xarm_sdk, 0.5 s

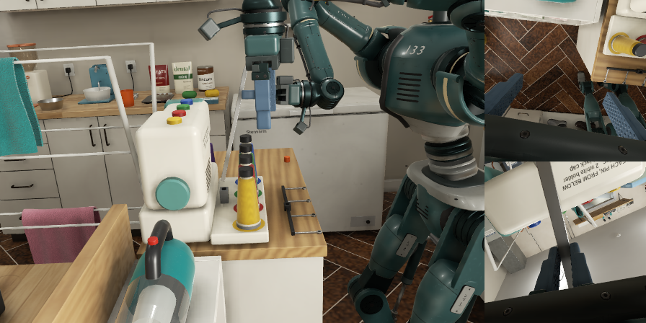R 489 -44 294, 100 -1 7, -1 99 15, 15. L 502 306 328, 0 0 -100, -26 -97 0, 110. Base. Camera 618 960 480, -10 -94 -33, -99 13 -5
right.set_servo_cartesian([489.1, -44.0, 294.0, 64.5, 80.3, 64.5])
right.set_gripper_position(116)
left.set_servo_cartesian([501.5, 305.9, 328.2, -179.8, 0.2, -15.2])
left.set_gripper_position(850)
base.move(0.0, 0.0, 0.0)

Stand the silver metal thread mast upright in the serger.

right.set_servo_cartesian([489.0, -43.7, 283.7, 64.7, 80.4, 64.6])
right.set_gripper_position(3)
left.set_servo_cartesian([501.4, 306.0, 328.2, -179.9, 0.2, -15.2])
base.move(-0.1, 0.0, 0.0)
